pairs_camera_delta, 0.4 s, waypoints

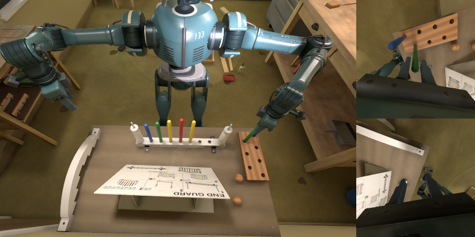R -394 -62 584, 0 49 87, -49 -76 43, 48. L 350 36 684, 0 50 87, -51 74 -43, 25. Base. Camera 807, 1 -50 -87

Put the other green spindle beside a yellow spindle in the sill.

R: position x=+0 y=+0 z=+0 | L: position x=+0 y=-1 z=-2 grip=-25 | base forward=+0 left=+0 turn_left=+0.0
